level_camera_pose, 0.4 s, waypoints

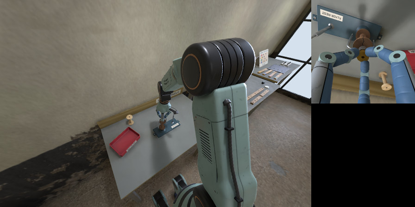R 51 567 466, -1 100 0, -94 -1 -33, 17, tips 0 -17 146, 15 4 143, -12 11 145. Base. Head -32 43. Camera 735, 0 68 73, 100 0 0
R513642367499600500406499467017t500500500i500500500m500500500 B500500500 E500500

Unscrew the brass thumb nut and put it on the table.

R513642367499600501466501406002t500520490i479491487m520482485
